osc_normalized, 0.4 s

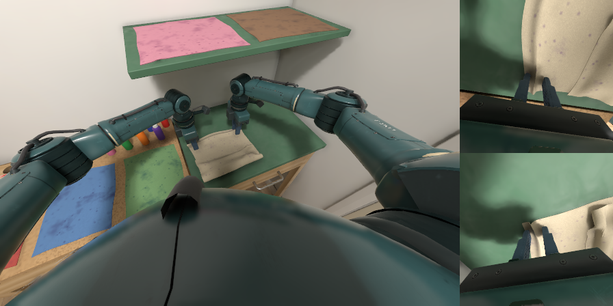R 569 -152 814, 0 5 -100, -98 -18 -1, 24. L 525 36 814, 1 -6 -100, -99 -16 0, 26. Base. Head -13 54. Camera 99 -16 1308, 57 -13 -81, -22 -97 0

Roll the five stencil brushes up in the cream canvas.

[-0.002, -0.005, 0.000, 0.000, 0.000, 0.000, 0.63, 0.000, 0.000, -0.006, -0.001, -0.003, -0.007, 0.63, 0.000, 0.000, 0.000, 0.000, 0.000]
